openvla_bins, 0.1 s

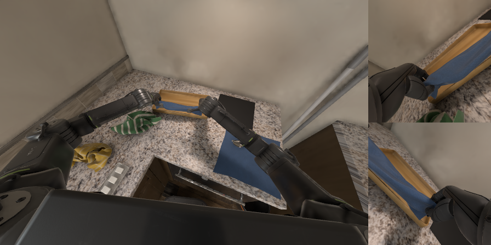R 95 -68 696, 1 46 89, 7 -88 46, 0, tips 13 42 101, 19 50 106, 3 47 105, -10 41 103, -24 43 92. L -151 -103 721, 2 46 89, -14 88 -45, 0, tips 16 -43 100, 19 -55 106, 2 -52 106, -10 -46 102, -23 -48 92. Base. Head 6 54. Camera 1542, 0 -58 -81

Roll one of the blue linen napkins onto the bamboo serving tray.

128 128 128 128 128 128 0 128 128 128 128 128 128 128 128 128 128 128 128 128 128 128 128 128 128 128 128 128 0 128 128 128 128 128 128 128 128 128 128 128 128 128 128 128 128 128 128 128 128
